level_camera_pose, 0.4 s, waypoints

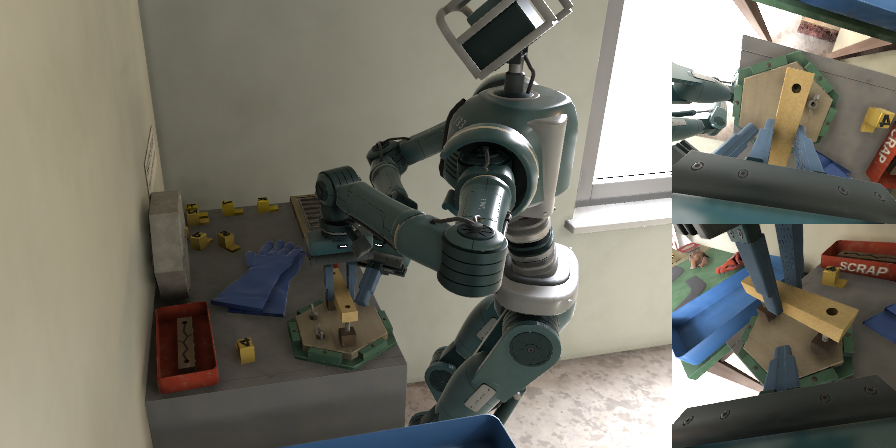R 42 665 1041, -38 56 -73, -89 0 46, 0. L 0 621 994, 1 100 -1, -98 0 -21, 27. Base. Camera 716, -1 44 90, 100 1 0
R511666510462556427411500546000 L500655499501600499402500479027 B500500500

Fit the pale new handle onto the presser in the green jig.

L500658498501600499402500479000
